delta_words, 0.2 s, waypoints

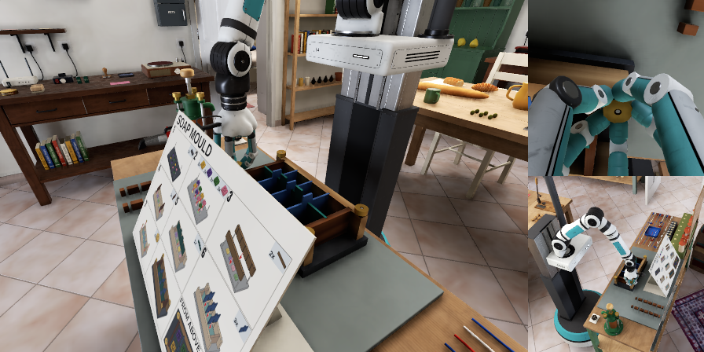R -69 333 614, 0 100 0, 28 0 96, 20, tips 0 -17 146, 15 -12 145, 16 11 145, -8 15 146, -16 1 145. Base. Camera 441, 0 52 86, 100 0 0

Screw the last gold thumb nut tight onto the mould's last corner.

R left 1 up 1 away 1 cw 1 close 14t500501500i499501500m499500500r500499500l501499500 B500500500
